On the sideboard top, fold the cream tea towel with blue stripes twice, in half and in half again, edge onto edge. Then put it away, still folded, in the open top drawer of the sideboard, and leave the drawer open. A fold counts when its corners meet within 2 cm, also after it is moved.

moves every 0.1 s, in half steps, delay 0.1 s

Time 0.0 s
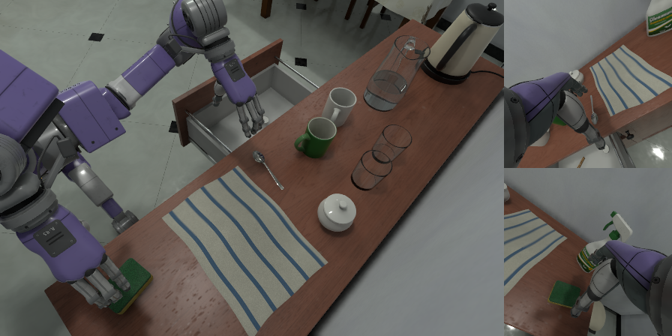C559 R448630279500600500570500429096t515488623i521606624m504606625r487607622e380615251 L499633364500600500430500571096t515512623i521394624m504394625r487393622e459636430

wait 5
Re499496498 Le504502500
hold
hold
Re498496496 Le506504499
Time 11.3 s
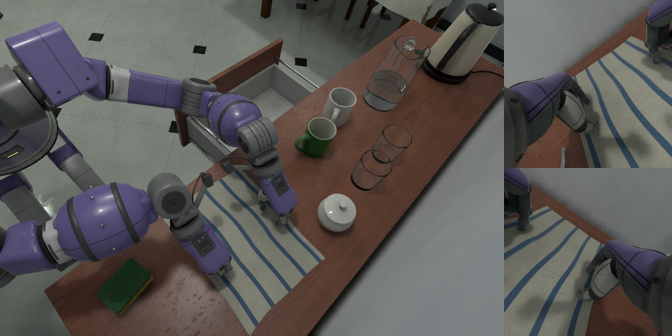C559 R493672292503600503566500425024t515517625i515570626m506544575r490540566e406621278 L526672320498600497434501575025t515482625i515429626m506456574r490460566e474653397

Rt500506500i500493500 Lt500494499i500508499
Rt500507499i500493499 Lt500494499i501509499
Rt500508499i501492499 Li501509499
Ri501493499 Lt500496500i500502499
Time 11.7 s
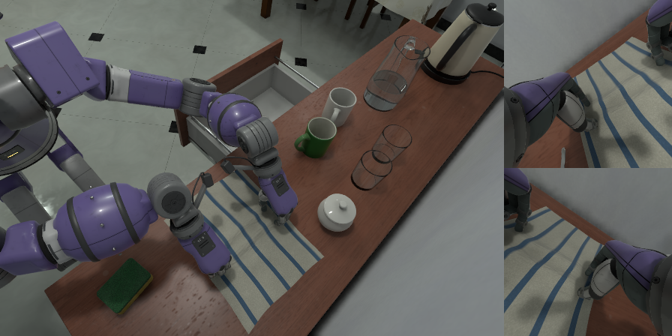C559 R493672292503600503566500425015t515522625i515561625m506544575r490540566e406621278 L526672320498600497434501575016t515477624i515436626m506456574r490460566e474653397

Rt500506500i501495500 Lt500497500
Rt500506500i500495500 Lt500496500
Rt500506500i500496500 Lt500496500
Rt500507500i500495500 Lt500496500i500499500
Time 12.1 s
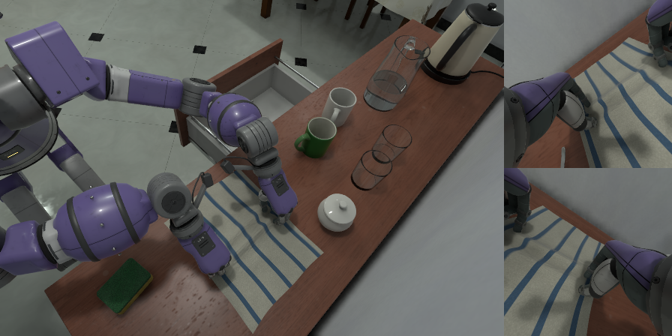C559 R493672292503600503566500425009t515526625i516556626m506544575r490540566e406621278 L526672320498600497434501575015t515475624i515435625m506456574r490460566e474653397

Rt500507500i501495500 Lt500495500
Rt500503499i501494499 Lt500495500i500499500
Ri501493498 Lt500495500i500498500
Rt500507499i500496499 Lt500495500
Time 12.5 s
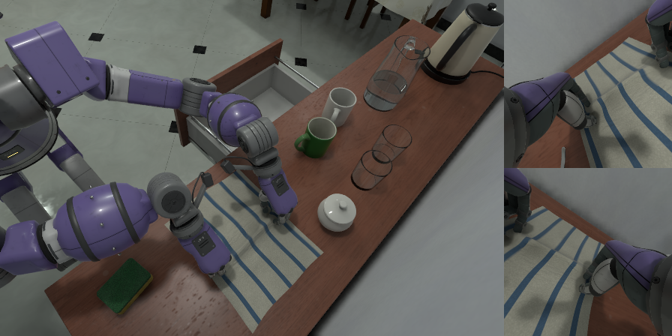C559 R493672292503600502566500425006t515527625i517552626m506544575r490540566e406621278 L526672320498600497434500575012t515471625i515434625m506456574r490460566e474653397

Rt501512498i501494498m500500498r500500499 Lt500495500
Rt501516496i502490496m500500497r500500497 Lt500495500i500498501
Rt501516496i502488496m500500497 Lt500495500
Rm500500497r500500497 Lt500494499
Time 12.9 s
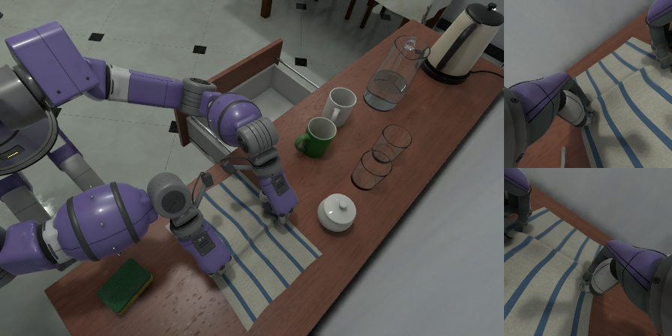C559 R494672292503600502566499425000t515534624i517549625m506544572r490540564e406621278 L526672320498600497434500575009t515468625i516432626m506456574r490460566e474653397

Rm500500497r500500497 Lt500494500
Rt501511497i502490496m500500497 Lt500495500
Rt501513497i502489496m500500497r500500497 Lt499496500
Rm500500497r500501497 Lt499494500
